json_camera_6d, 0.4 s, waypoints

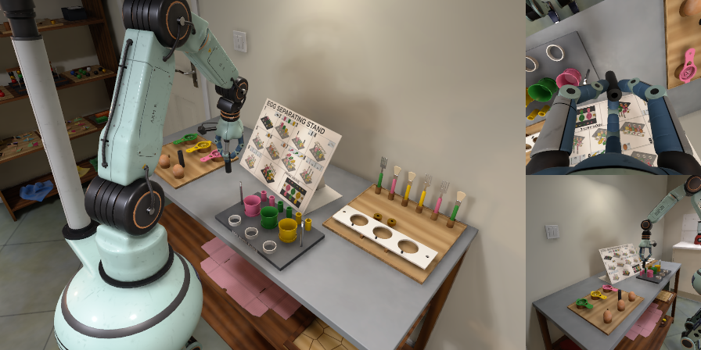R -119 -65 1154, -11 77 63, 11 -62 78, 15, tips 0 -16 146, 14 8 145, -13 7 146. Base. Camera 1596, -2 -83 -55
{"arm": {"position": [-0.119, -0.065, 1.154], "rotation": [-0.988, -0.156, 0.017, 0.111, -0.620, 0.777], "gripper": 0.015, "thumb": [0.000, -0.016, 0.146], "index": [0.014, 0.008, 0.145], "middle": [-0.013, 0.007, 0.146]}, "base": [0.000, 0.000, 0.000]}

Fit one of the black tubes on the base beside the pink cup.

{"arm": {"position": [-0.077, -0.039, 1.120], "rotation": [-0.994, -0.110, -0.025, 0.047, -0.610, 0.791], "gripper": 0.000, "thumb": [0.000, -0.004, 0.140], "index": [0.000, -0.001, 0.138], "middle": [0.001, -0.002, 0.138]}, "base": [0.000, 0.000, 0.000]}
